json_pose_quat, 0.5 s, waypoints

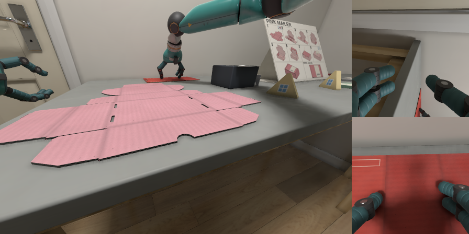R 687 -465 822, 54 -25 -80, -34 -94 6, 76, tips 0 -45 145, 12 44 147, -12 50 146. L 730 17 827, 68 -68 -27, 19 -20 96, 40, tips 0 29 145, 12 -28 147, -12 -28 146. Base. Head -40 25. Camera 159 -59 885, 69 -58 -42, -65 -76 0
{"right": {"position": [0.687, -0.465, 0.822], "rotation": [0.083, 0.937, -0.155, 0.301], "gripper": 0.076, "thumb": [0.000, -0.045, 0.145], "index": [0.012, 0.044, 0.147], "middle": [-0.012, 0.050, 0.146]}, "left": {"position": [0.730, 0.017, 0.827], "rotation": [0.556, 0.738, 0.303, 0.232], "gripper": 0.040, "thumb": [0.000, 0.029, 0.145], "index": [0.012, -0.028, 0.147], "middle": [-0.012, -0.028, 0.146]}, "base": [0.000, 0.000, 0.000], "head": [-0.701, 0.437]}

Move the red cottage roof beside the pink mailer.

{"right": {"position": [0.723, -0.376, 0.822], "rotation": [0.085, 0.936, -0.160, 0.301], "gripper": 0.077, "thumb": [0.000, -0.048, 0.145], "middle": [-0.012, 0.047, 0.146]}, "left": {"position": [0.730, 0.017, 0.826], "gripper": 0.039, "thumb": [0.000, 0.029, 0.146], "middle": [-0.012, -0.027, 0.146]}, "head": [-0.707, 0.437]}
